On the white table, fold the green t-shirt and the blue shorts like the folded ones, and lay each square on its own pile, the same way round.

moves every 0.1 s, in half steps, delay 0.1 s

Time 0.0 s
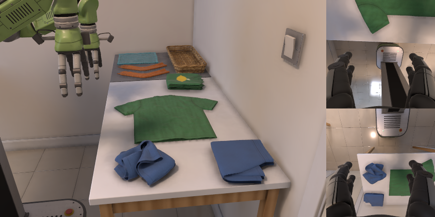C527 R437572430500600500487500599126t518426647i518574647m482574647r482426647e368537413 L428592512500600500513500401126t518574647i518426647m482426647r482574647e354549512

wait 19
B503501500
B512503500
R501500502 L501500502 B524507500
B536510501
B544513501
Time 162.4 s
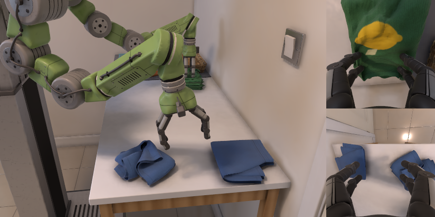C527 R514605409521598502403521488095t519444647i518555647m482556646r482444647e435577429 L530623592500600500501500600088t518552646i518448647m482449647r482552647e461574559

hold
Lt500502500i500497500m500497500r500504499
Lt500503500i500495500m500496500r500505499
L499500498m500495500
Li500496500
Lr500502500
Lm500499500
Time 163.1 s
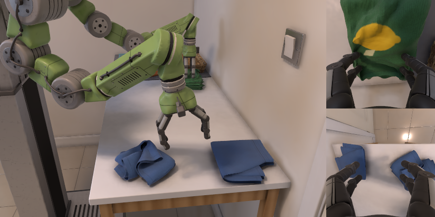C527 R514605409521598502403521488095t519444647i518555647m482556646r482444647e435577429 L530623592500600500501500600095t518555646i518444647m482445647r482557646e461574559

hold
Lr500500501
Li500500499
Lr500499500
L497502499t500497500i500503500m500504500r500495500
L497504499t500493501i500510502m500511501r500489501
L497504499t500489500i500514501m500515500r500485500
L497504499t500493500i500510500m500509500r500491500
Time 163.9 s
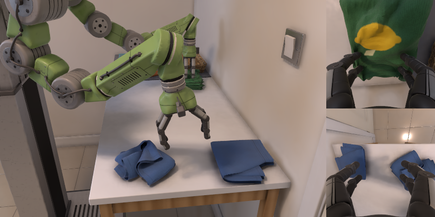C527 R514605409521598502403521488095t519444647i518555647m482556646r482444647e435577429 L530624592500600500501500600086t518551647i518449647m482450647r482550647e461575559

L497504499i500504500r500497500
L497506499t500498500i500501500m500501500r500499500
L497506499
Lr500500499
Lt500497500i500502499m500502499r500499499
L497504499
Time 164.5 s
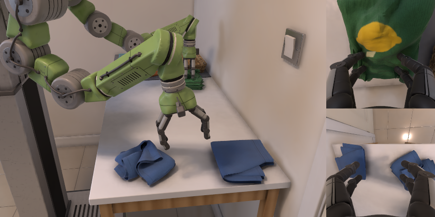C527 R513605409521598503403521488095t519444647i518555647m482556646r482444647e435577429 L530625592500600500501500600073t518544646i518456647m482457647r482543647e461575559

hold
Lt500498500m500502500
L498502501
hold
L497504499
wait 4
L498492501
L498486501
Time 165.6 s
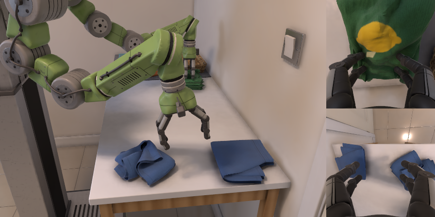C527 R513605409521598503403521488095t519444647i518555647m482556646r482444647e435577429 L530626592500600500501500600070t518543646i518456646m482457646r482542646e461575559

L497482499
L496476498t500499500
L494472499r500499500
L496470501t500505500i500496500m500495500r500505500
L496470501502500499500t500511500i500490500m500489500r500510500
